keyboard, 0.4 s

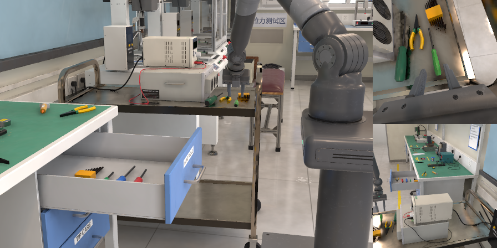R 212 395 1923, 6 84 53, 99 0 -13, 44. Camera 520, 0 27 96, 100 0 0

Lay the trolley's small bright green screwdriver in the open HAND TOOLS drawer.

> d5 f36 w23
